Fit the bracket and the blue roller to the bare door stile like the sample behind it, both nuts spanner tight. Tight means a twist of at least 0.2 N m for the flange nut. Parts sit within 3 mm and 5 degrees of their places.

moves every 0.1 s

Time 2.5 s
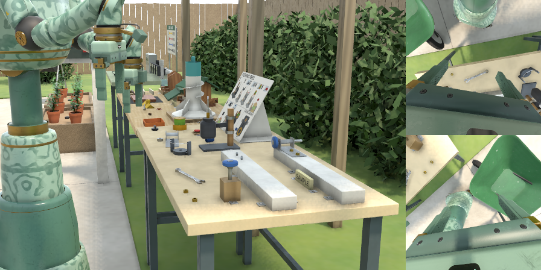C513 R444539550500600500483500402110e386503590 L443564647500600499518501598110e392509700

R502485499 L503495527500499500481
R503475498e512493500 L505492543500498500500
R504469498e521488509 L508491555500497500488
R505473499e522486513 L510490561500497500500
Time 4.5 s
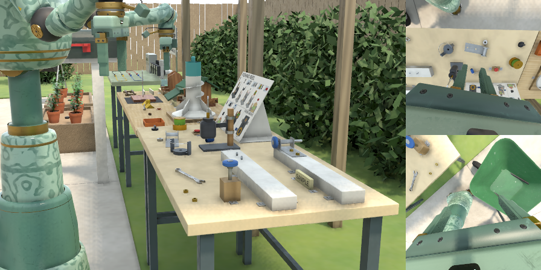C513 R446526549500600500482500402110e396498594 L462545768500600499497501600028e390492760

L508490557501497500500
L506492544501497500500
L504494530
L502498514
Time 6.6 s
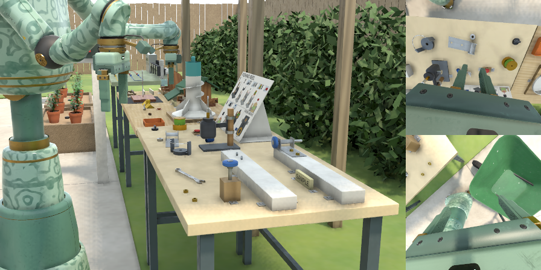C513 R446547549500600500483500402110e396517596 L465563788500600500494500600028e395502768

R499520499e501521500 L499520499e500518503
R500520500e501521501 L499520500e500518503
R500521500e501521500 L499521501e501518502
R500520500e501521500 L500520500e501518502
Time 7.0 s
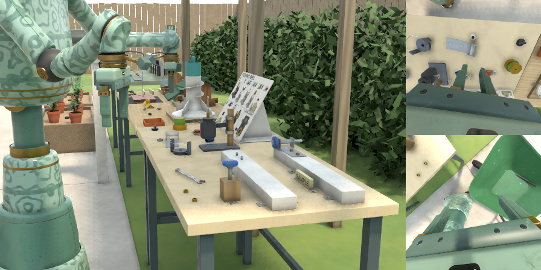C513 R446556549500600500483500402110e397526596 L465572788500600500494500600028e395509769

R499519500e502521501 L500519500e500517503
R499521500e502521501 L500520500e500518503
R500520500e502521502 L499519500e500518503
R500520500e502521501 L499520500e500518503
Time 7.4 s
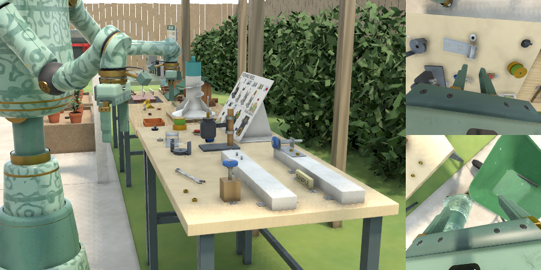C513 R446565549500600500482500402110e397535596 L465581788500600500494500600028e395517770

R500520500e502521501 L500520500e501518503
R500521500e502521501 L500520499e501517503
R500520500e502521501 L500520499e501517503
R499520500e502521501 L499520500e501517503
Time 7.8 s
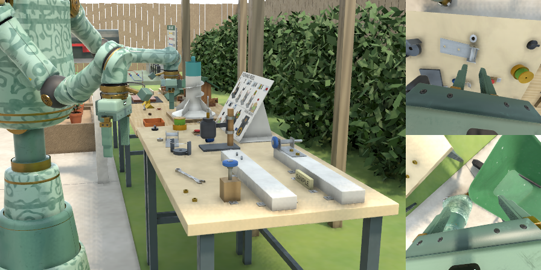C513 R446573549500600500483500402110e398544597 L465589788500600500494500600028e395525771

R499520500e502521501 L499520500e501516503
R500520500e502521501 L500520500e501515504
R500519500e503521501 L500520500e501515504
R500519500e504520503 L500519500e501514505
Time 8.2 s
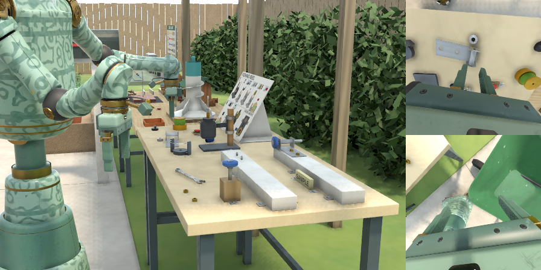C513 R446583549500600500483500402110e399554597 L465599788500600500494500600028e395532773

R500516500e507518505 L500515500e500512506
R499511500e509514506 L499511499e500508507
R499506500e506508504 L499506500e500502506
Re502502501 Le501498503
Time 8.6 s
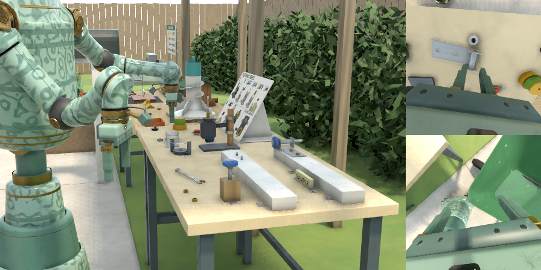C513 R446588549500600500483500402110e401560600 L465604788500600500493500600028e394535776

hold
hold
L500501499
hold
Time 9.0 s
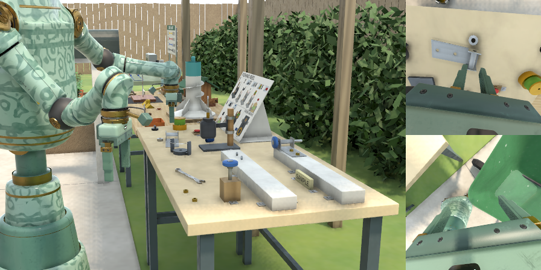C513 R446588549500600500482500402110e401559600 L465604788500600500494500600028e394534776

L500504499
L499514499
L499525499499499501500
L499531499
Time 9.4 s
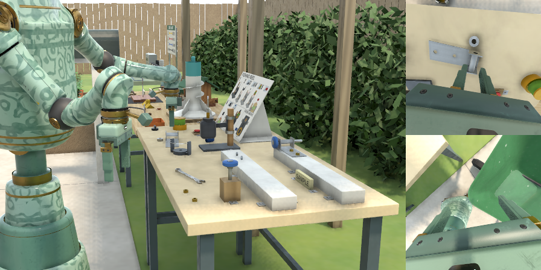C513 R446588549500600500482500402110e401559600 L465610788500600500493500600028e396538774

L499532499
L499528500
L499523500
L500515500
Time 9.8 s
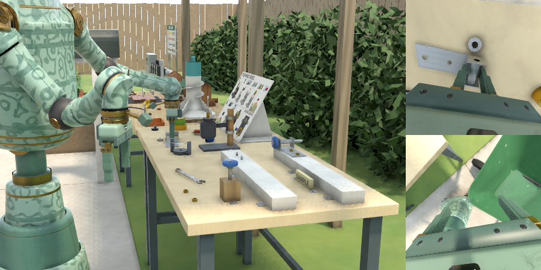C513 R446588549500600500482500402110e401559600 L465622787499600499493501600028e399543768

L499508500
L499503500
L499502500
R500500500
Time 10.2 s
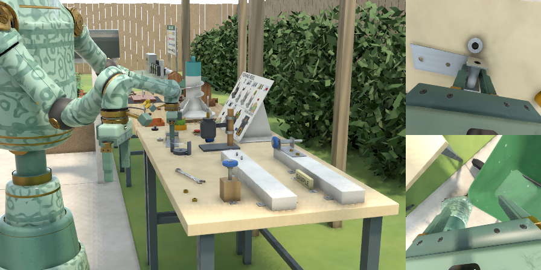C513 R446588549500600500482500402110e401559600 L465624787500600499493501600028e400544768

L499502500500500500472
hold
hold
hold
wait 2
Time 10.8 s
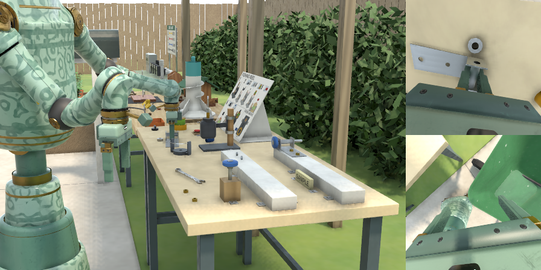C513 R446588549500600500482500402110e401560600 L465624787500600499493501600017e399544768

L499494500
L498485499
L495475493
L489470485
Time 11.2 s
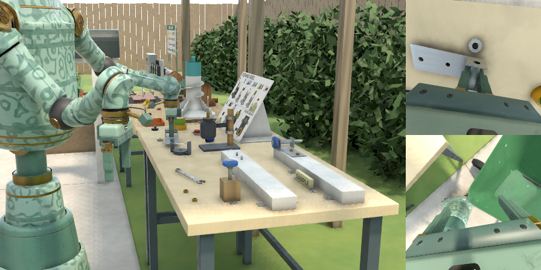C513 R446588549500600500482500402110e401560600 L464619786500600500493500600017e396542771

L481470473
L475470464
L471473460e471479516
L469475458e474482512
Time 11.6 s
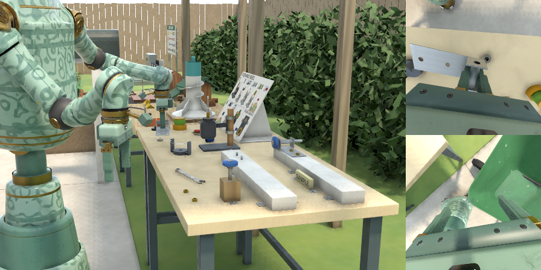C513 R446588549500600500482500402110e401560600 L456608776500600500492500600017e384533779

L469478458e478485509
L471481460
L477487470
L485492480
